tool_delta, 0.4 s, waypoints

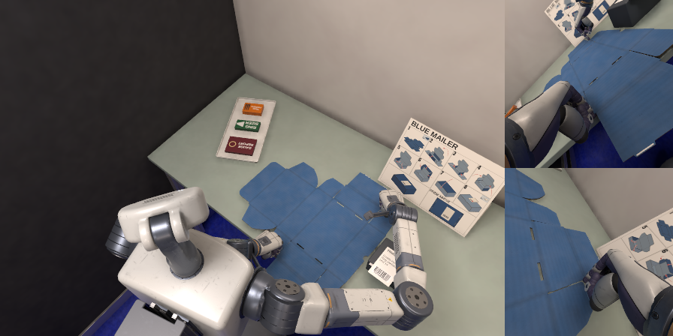R 322 1338 727, 0 99 14, 1 -14 99, 0, tips 21 44 80, 17 50 125, 6 44 74, -10 40 66, -22 39 60. L -77 1341 574, 12 99 8, -80 14 -59, 0, tips 21 -44 80, 19 -41 121, 6 -43 75, -10 -40 66, -22 -39 60. Base. Camera 1352, -10 81 58, 99 12 0

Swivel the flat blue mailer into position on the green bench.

R519471499510500503500t501500501i501492497m500500500r500500500l500499501 L453512500500500500500t500500500i500499501m500500500r500500501l500500501 B500500500
